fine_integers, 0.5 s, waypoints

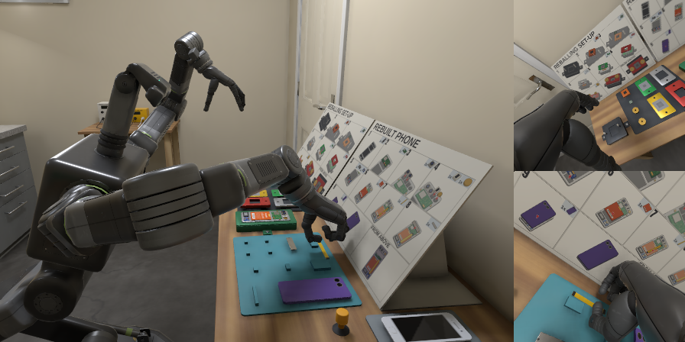R 625 -197 24, 3 0 -100, 100 -5 3, 5, tips 18 33 107, 18 62 108, 6 44 75, -10 40 66, -21 39 60. L 420 290 271, 0 0 -100, -100 0 0, 96, tips 15 12 123, 21 -106 124, 4 -106 125, -13 -107 122, -28 -104 102. Base. Camera 387 -841 419, 12 94 -31, 99 -13 0
62515,-19671,2430,22596,21463,335,511,1759,3258,10676,1788,6162,10776,604,4377,7476,-980,4038,6627,-2135,3898,5978,41962,29026,27103,22184,-22207,-33,9600,1506,1200,12308,2108,-10566,12423,398,-10619,12530,-1253,-10691,12154,-2813,-10437,10222,0,0,0

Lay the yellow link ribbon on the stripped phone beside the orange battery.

62527,-19618,1360,22497,21538,424,585,1751,3215,10627,1741,6209,10722,588,4377,7490,-925,4039,6617,-2076,3905,6008,41921,29036,27126,22192,-22215,-19,9600,1506,1200,12308,2108,-10565,12424,398,-10619,12530,-1253,-10691,12154,-2813,-10437,10222,-44,34,-1
